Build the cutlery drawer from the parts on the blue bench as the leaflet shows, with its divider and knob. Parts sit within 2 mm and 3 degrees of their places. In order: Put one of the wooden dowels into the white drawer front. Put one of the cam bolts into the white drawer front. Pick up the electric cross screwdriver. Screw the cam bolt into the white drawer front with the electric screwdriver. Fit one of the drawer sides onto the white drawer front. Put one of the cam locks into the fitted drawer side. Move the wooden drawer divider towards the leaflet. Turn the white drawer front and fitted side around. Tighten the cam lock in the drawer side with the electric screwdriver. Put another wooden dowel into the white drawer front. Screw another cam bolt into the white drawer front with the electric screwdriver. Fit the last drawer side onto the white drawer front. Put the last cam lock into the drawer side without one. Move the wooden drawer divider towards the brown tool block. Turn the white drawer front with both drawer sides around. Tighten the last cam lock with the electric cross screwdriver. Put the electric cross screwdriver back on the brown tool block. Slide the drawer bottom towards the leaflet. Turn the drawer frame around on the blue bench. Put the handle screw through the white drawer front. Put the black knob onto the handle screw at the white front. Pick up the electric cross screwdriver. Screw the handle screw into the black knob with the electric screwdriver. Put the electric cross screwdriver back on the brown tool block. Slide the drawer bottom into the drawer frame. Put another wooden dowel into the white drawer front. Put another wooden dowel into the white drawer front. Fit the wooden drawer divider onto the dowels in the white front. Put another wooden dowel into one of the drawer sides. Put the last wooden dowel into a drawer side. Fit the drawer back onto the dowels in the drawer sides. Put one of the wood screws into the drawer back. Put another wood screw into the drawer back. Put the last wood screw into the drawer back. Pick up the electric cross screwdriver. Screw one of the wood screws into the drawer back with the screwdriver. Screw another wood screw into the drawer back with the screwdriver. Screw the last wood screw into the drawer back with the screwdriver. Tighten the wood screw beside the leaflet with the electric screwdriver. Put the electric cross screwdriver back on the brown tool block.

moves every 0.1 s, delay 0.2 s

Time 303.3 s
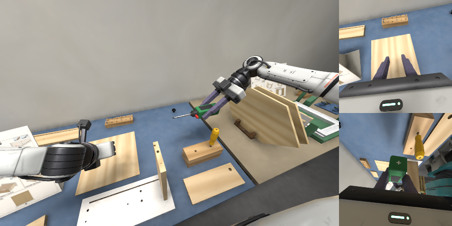C540 R534587346432571479530500405041e613538295 L431615319481579558596501530044e383524256

B522500500
B510500500
hold
hold
hold
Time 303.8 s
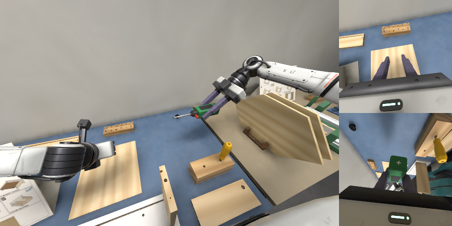C540 R534587346432571479530500405041e614538293 L431615319481579558596501530044e384524253

hold
hold
hold
L495502510500498500476
L489505523500497500500
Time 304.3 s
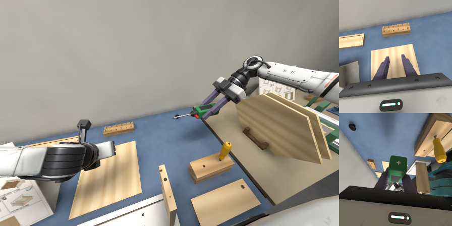C540 R534587346432571479530500405041e614538293 L431615320481579558596501530044e384524253

L485508533499496499500
L482510539499494499500
L480510543500493499500
L480510543500494499500
L480509543500494500500
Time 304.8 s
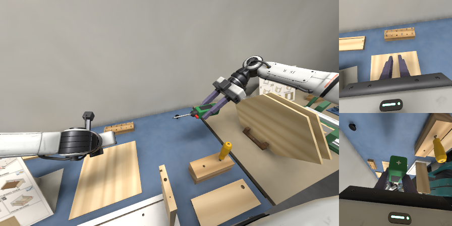C540 R534587346432571479530500405041e614538293 L424619336477580555593501537020e388528259

L480509543500494500500e519511519
L480510543500494499500
L481509541500494499500
L485507533500495500500
L489505523500497500500
